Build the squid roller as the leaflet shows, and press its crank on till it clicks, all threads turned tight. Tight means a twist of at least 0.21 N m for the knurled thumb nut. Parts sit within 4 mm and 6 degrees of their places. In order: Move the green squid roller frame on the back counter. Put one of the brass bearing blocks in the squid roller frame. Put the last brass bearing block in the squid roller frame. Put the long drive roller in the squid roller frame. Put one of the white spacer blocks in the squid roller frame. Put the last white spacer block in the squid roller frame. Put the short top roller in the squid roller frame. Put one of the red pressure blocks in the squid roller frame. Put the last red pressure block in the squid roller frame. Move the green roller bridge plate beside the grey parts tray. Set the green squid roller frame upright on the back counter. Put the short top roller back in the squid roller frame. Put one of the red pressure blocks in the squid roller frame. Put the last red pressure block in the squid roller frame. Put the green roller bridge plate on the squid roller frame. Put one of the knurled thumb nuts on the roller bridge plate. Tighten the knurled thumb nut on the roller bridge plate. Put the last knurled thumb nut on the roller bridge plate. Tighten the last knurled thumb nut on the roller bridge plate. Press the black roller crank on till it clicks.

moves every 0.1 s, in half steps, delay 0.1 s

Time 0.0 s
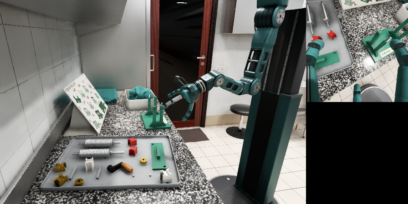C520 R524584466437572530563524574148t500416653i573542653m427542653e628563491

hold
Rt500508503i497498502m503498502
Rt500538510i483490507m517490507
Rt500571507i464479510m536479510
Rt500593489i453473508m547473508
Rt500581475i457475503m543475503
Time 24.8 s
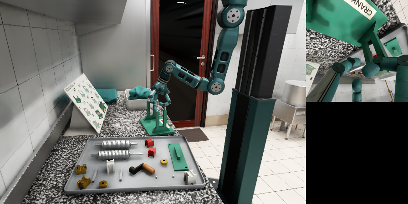C520 R503596492479586454539465415010t500500652i517510612m482510613e583564496

R487408489521504517500
R493410486519508521500
R497424482517510525500
R499446480516514529500
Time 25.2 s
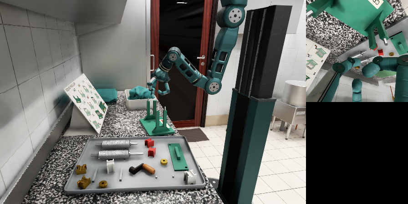C520 R500575491465589470540486410010t500500652i517510612m482510613e578563494

R499470480516514535500
R499486482516510539500
R501496482516502537500
R503500480514496533500
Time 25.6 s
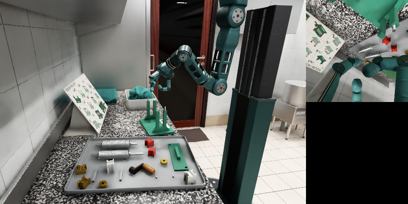C520 R499567487442580486533507406010t500500652i517510612m482510613e587564493

R503502478511492527500
R505502480509490524500
R505502482507490518500
R505502484505490514500
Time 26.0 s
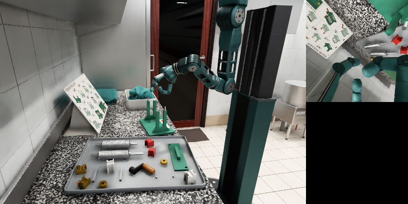C520 R499567483426567489534523409010t500500652i517510612m482510613e599564499

R503502490502494508500
hold
hold
hold
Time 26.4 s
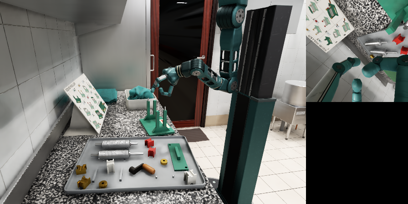C520 R500567480423562488536527411010t500500652i517510612m482510613e603563501

B500500498
B500500494
B500500487
B500500479
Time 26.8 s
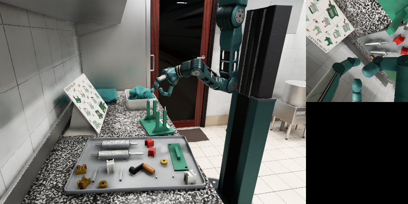C520 R500567481423562488536527411010t500500652i517510612m482510613e603563501

B500500472
B500500466
R500500502 B500500460
B500500454
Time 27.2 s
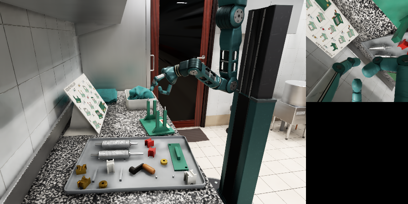C520 R499567488422562493530527408010t500500652i517510612m482510613e603563502

B500500449
B500500443
B500500438
B500500433
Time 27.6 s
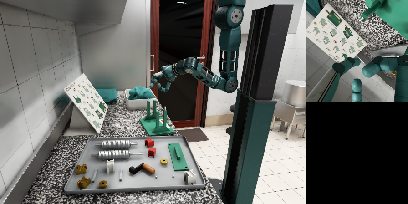C520 R498567505422562504516527405010t500500652i517510612m482510613e604563503

R500500502 B500500430
B500500425
B500500422
B500500420
